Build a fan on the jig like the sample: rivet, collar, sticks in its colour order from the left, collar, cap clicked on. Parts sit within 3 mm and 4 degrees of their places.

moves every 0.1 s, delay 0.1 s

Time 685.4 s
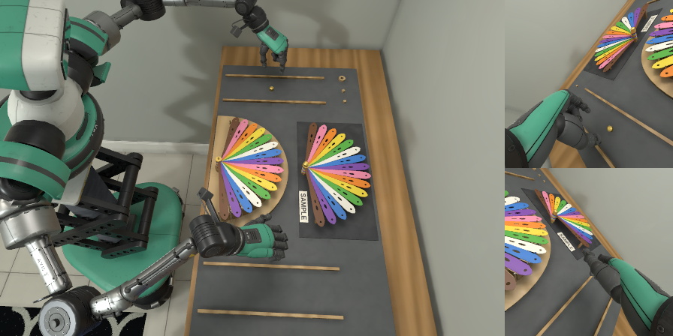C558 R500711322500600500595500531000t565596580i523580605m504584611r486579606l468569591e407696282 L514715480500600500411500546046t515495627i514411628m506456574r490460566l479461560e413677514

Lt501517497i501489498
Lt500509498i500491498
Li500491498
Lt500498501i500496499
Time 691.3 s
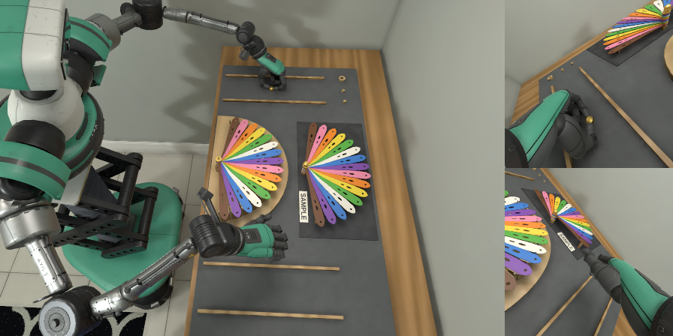C558 R500711322500600500595500531000t565596580i523580605m504584611r486579606l468569591e407696282 L514742479496597478402500521003t518467606i519441608m506457571r491460563l479461557e411686514

Lm500500497r499499498l500499498
hold
hold
L500499500
L500496500
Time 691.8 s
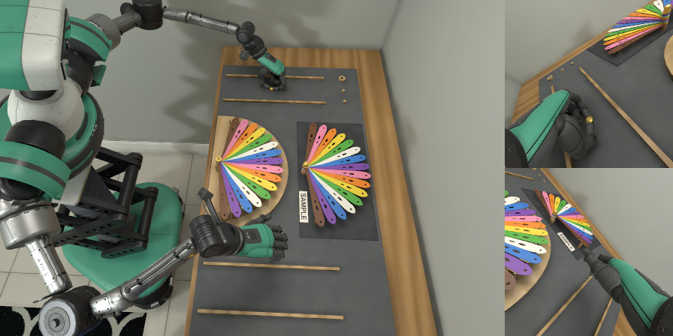C558 R500711322500600500595500531000t565596580i523580605m504584611r486579606l468569591e407696282 L514742479496597478402500521002t517467606i519441608m506456567r490459560l479460555e411686514

L500494500
L499492500
L499492500e501495501
L500493500e501494501
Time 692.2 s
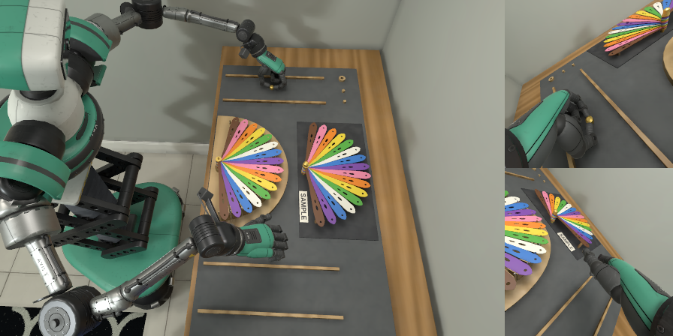C558 R500711322500600500595500531000t565596580i523580605m504584611r486579606l468569591e407696282 L514740479496597478402500521002t517467606i519441608m506456567r490459560l479460555e411684515

hold
hold
hold
L498495497
L495488491
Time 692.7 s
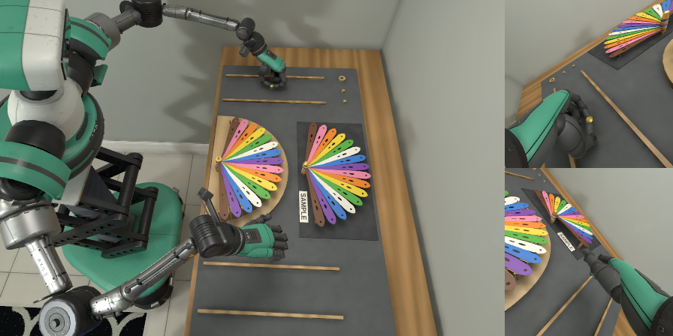C558 R500711322500600500595500531000t565596580i523580605m504584611r486579606l468569591e407696282 L514739479496597478402500521002t517467606i519441608m506456567r490459560l479460555e411683515

L489475478500502500500
L482464465500505500500
L477460453500506500500
L473463446500507501500
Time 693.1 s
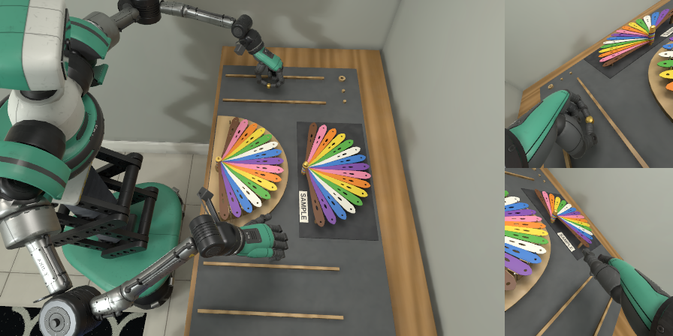C558 R500711322500600500595500531000t565596580i523580605m504584611r486579606l468569591e407696282 L509728469495597478403501525002t517467606i519441608m506456567r490459560l479460555e409680516

L472476443500507501500
L472489443500507500500
L472497443500507500500e509500495
L472499443500507501500
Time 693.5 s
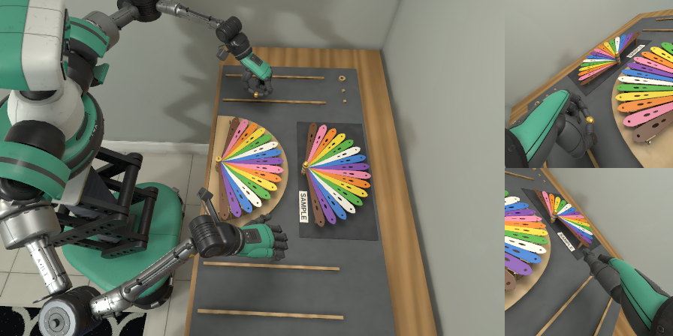C558 R500711322500600500595500531000t565596580i523580605m504584611r486579606l468569591e407696282 L497720446493598479406501534002t517467606i519441608m506456567r490459560l479460555e411680515

L472499442500507501500
L471500442499507500500
L471500443499508500500
L472501444500507500500e524505481
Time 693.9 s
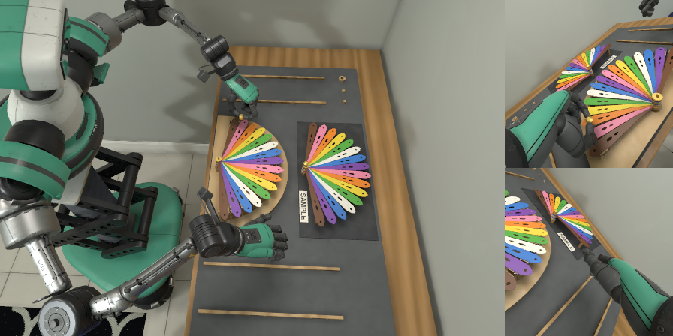C558 R500711322500600500595500531000t565596580i523580605m504584611r486579606l468569591e407696282 L486719422491597480410500543002t517467606i519441608m506456567r490459560l479460555e419682510

L473500445500507500500e526504478
L475499449500506500500e525504476
L480500461499505501500
L488499475499503500500
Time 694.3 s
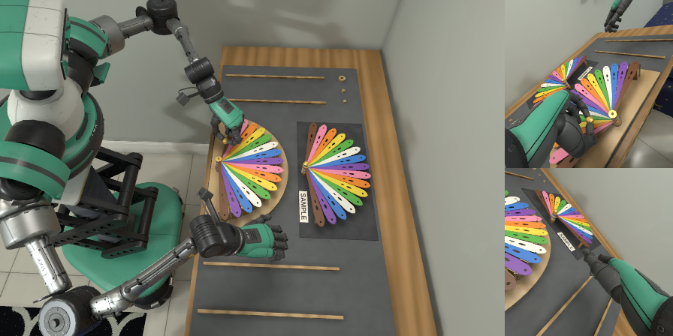C558 R500711322500600500595500531000t565596580i523580605m504584611r486579606l468569591e407696282 L475719401489598481414500551002t517467606i519441608m506456567r490459560l479460555e429684501

L494500488
hold
hold
hold
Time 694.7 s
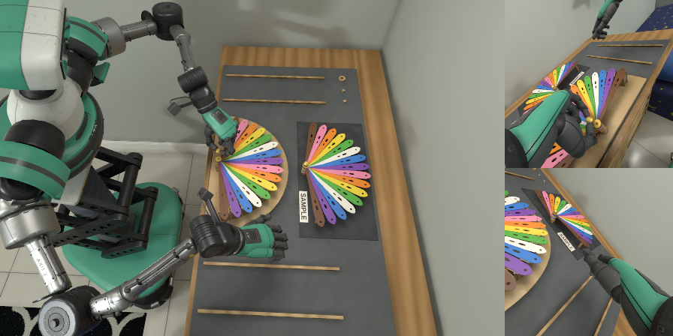C558 R500711322500600500595500531000t565596580i523580605m504584611r486579606l468569591e407696282 L473719396488597480415501553002t517467606i519441608m506456567r490459560l479460555e430684499

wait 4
L499500501
hold
hold
L500499500
hold
L500500499
L499501498
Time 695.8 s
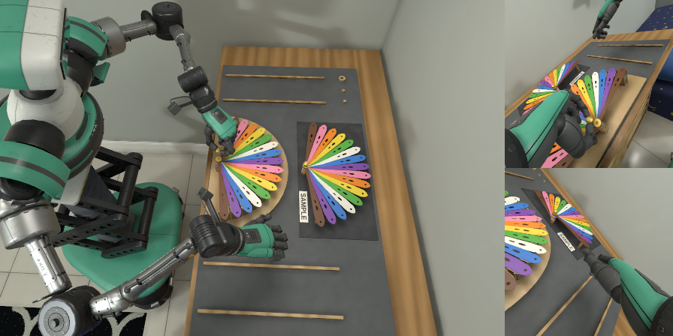C558 R500711322500600500595500531000t565596580i523580605m504584611r486579606l468569591e407696282 L473719396488597480415501553002t517467606i519441608m506456567r490459560l479460555e430684499

L499503496
L499505495
L499506496
L499506498
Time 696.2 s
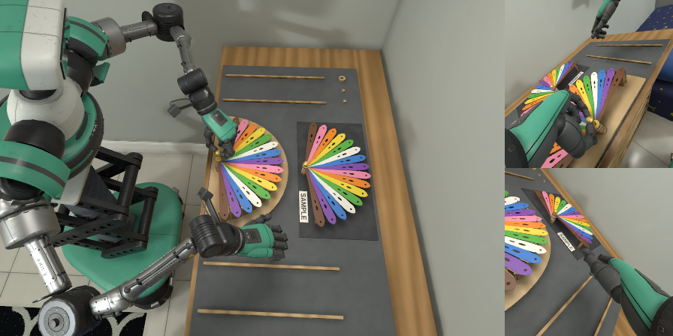C558 R500711322500600500595500531000t565596580i523580605m504584611r486579606l468569591e407696282 L473721395488597480415500553002t517467606i519441608m506456567r490459560l479460555e431685498

L500504500
L500502500
L500501500
hold
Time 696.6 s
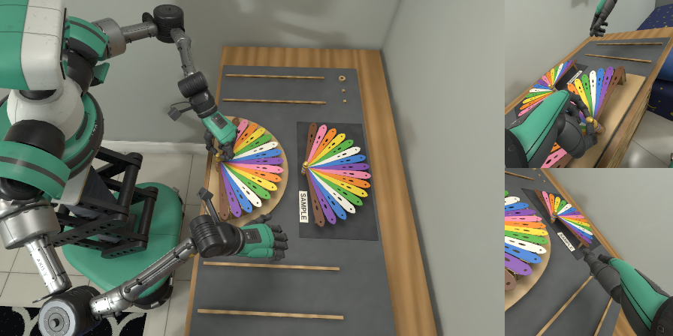C558 R500711322500600500595500531000t565596580i523580605m504584611r486579606l468569591e407696282 L473723395488597480415500553002t517467606i519441608m506456567r490459560l479460555e430686498

hold
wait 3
L499501500
L499502500
L499504500
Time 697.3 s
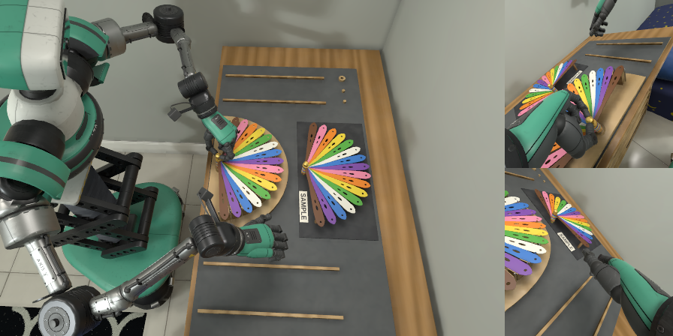C558 R500711322500600500595500531000t565596580i523580605m504584611r486579606l468569591e407696282 L472723395488597480415501553002t517467606i519441608m506456567r490459560l479460555e430686498

L500504500
L500504500
hold
L499502500
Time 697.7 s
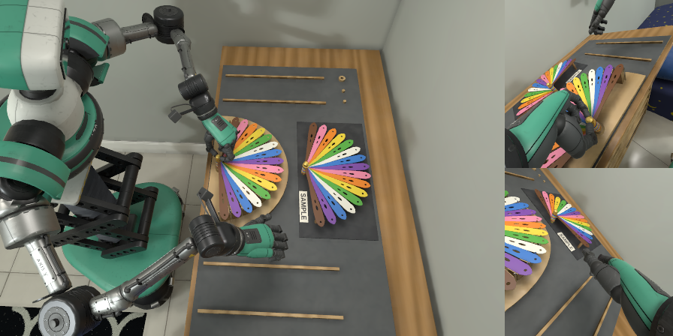C558 R500711322500600500595500531000t565596580i523580605m504584611r486579606l468569591e407696282 L472725394488597480415501553002t517467606i519441608m506456567r490459560l479460555e430687498

L499501499
hold
L500500500t500499500
Li500501500
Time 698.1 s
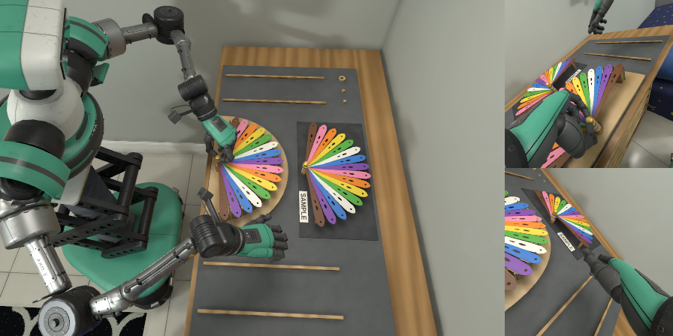C558 R500711322500600500595500531000t565596580i523580605m504584611r486579606l468569591e407696282 L472725394488597480415501553002t517467606i519441608m506456567r490459560l479460555e430687498

Lt500501500i500499500
Lt500502500
Lt500502500i500498500
Lt500503500i500497500
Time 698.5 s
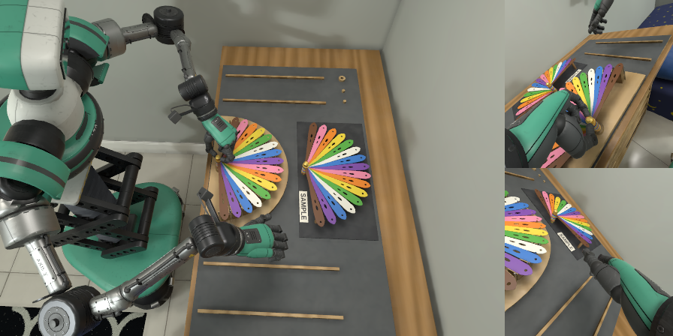C558 R500711322500600500595500531000t565596580i523580605m504584611r486579606l468569591e407696282 L472725394488597480415501553005t517469606i519440608m506456567r490459560l479460555e430687498

Lt500506501i499493499m500500501r500500501l500500501
Lt500504500m500500504r500500502l500501502
Li499496500m500500505r500501503l500502503
Lm500500505r500501503l501501503
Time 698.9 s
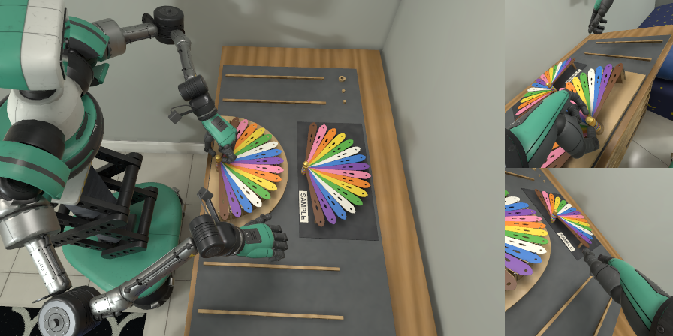C558 R500711322500600500595500531000t565596580i523580605m504584611r486579606l468569591e407696282 L472725394488597480415501553013t517473607i518433607m506457571r490460562l478461557e430687498

Lr500500502
Lr500500502l500500502
hold
Lr500500501l500500501
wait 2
L500495500
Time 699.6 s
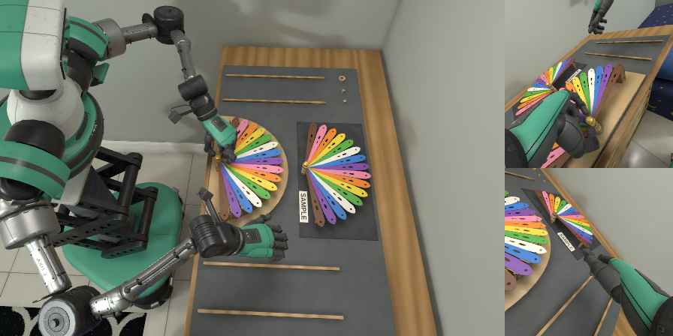C558 R500711322500600500595500531000t565596580i523580605m504584611r486579606l468569591e407696282 L472725394488597480415501553013t517473606i517433608m506457574r490460566l478461559e430687498

L500489499500500499500
L503477498500499494500
L507469497499498488500
L514472496497497479500
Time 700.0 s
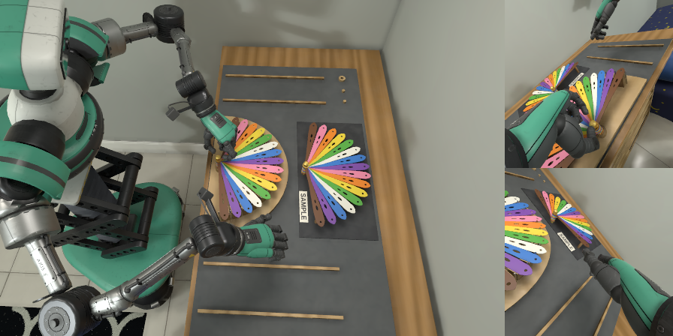C558 R500711322500600500595500531000t565596580i523580605m504584611r486579606l468569591e407696282 L474717394497598480415508552013t517473606i517433608m506457574r490460566l478461559e431685498

L518483495496496473500e497502503
L519494494495497471500e496510503
L517502494496498474500
L511511496497499481500
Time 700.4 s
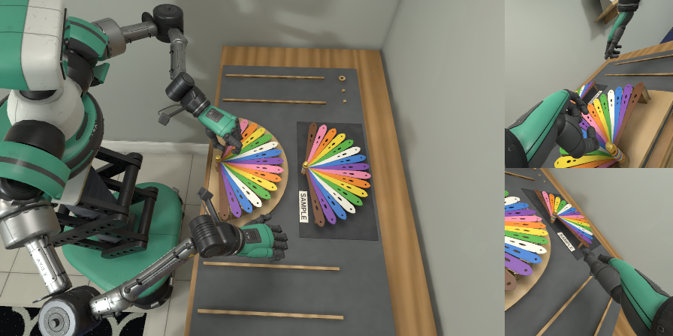C558 R500711322500600500595500531000t565596580i523580605m504584611r486579606l468569591e407696282 L483713391533591475422541547013t517473606i517433608m506457574r490460566l478461559e430688498

L506515497498500489500
L502513499499500495500
L501506500
L501502500
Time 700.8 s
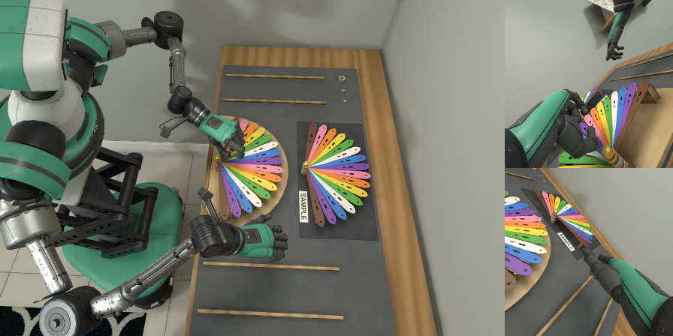C558 R500711322500600500595500531000t565596580i523580605m504584611r486579606l468569591e407696282 L485718390542587474427550546013t517473606i517433608m506457574r490460566l478461559e428693498

hold
L500500500
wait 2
Lt504498501i499497502m500500502
Lt525485503i499483509m499501515r500501505l501500501
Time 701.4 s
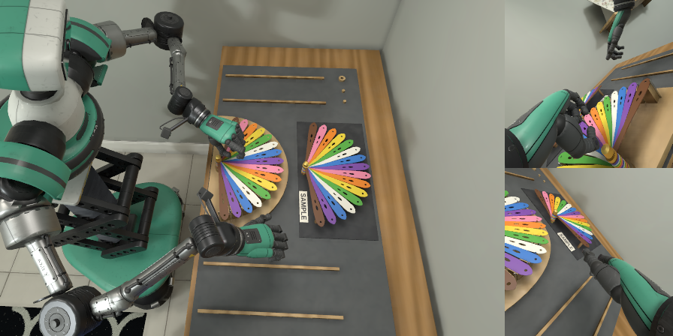C558 R500711322500600500595500531000t565596580i523580605m504584611r486579606l468569591e407696282 L485718390542587474426550546013t517473606i517433608m506457574r490460566l478461559e428693498

Lt543467495i501456508m497472545r499491534l500501513
Lt543451482i507440494m497419544r494450554l492478540
Lt521444469i510446480m499399514r493406532l481437538
Lt496452469m501424486r494406495l479422512
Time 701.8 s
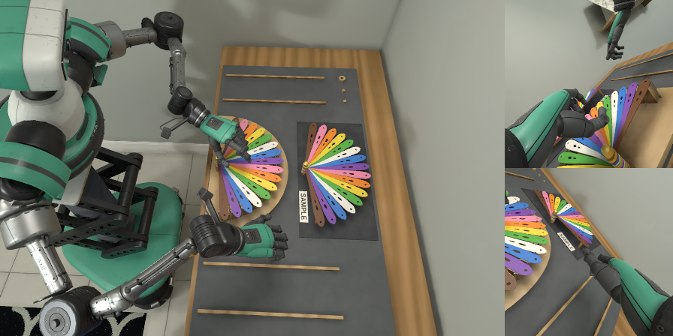C558 R500711322500600500595500531000t565596580i523580605m504584611r486579606l468569591e407696282 L485718390542587474426550546028t566434599i520378613m503404627r488433616l477453591e428693498

Lt490472480i504488490m501469482l487442488
Lt493490493i502496496m501490491l499478487
Lt493497500m500493493r500495495l502492493
L500501500l501495495
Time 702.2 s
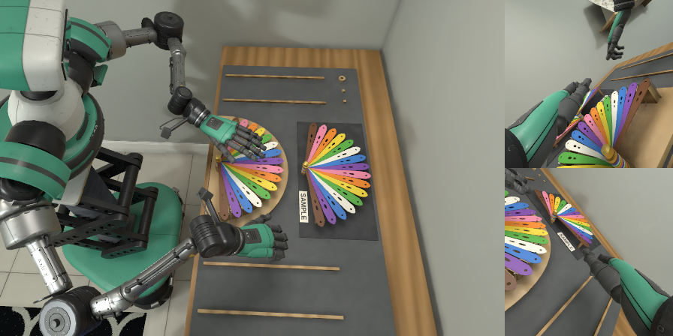C558 R500711322500600500595500531000t565596580i523580605m504584611r486579606l468569591e407696282 L485718390542587474426550546028t560398573i527357597m504351606r483356599l460382591e428693498

L500504500m500497497l500496495
L499511500
L499520500
L499527500
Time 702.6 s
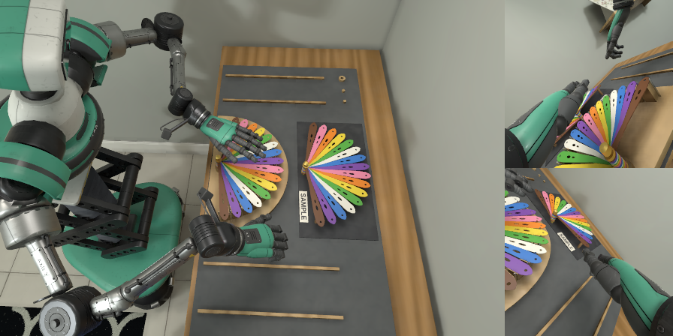C558 R500711322500600500595500531000t565596580i523580605m504584611r486579606l468569591e407696282 L485721390542587474426550546029t555396574i527357597m504347602r483355597l460378585e427695498

L500529500e495512498
L500525499e496509498
L500515499
L499507500
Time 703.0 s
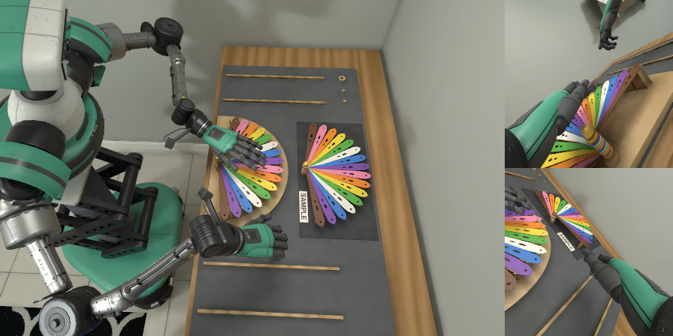C558 R500711322500600500595500531000t565596580i523580605m504584611r486579606l468569591e407696282 L485731390542587474426550546029t555396574i527357597m504347602r483355597l460378585e426699497

hold
hold
hold
L499500500
L499502499
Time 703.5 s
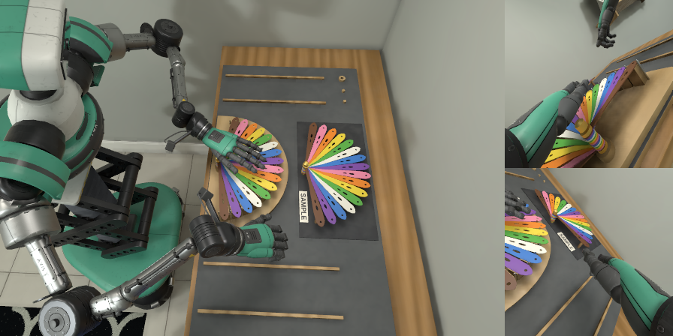C558 R500711322500600500595500531000t565596580i523580605m504584611r486579606l468569591e407696282 L485732390542587474426550546029t555396574i527357597m504347602r483355597l460378585e425700498

L499505499
L500506500
L500505500
L500503500
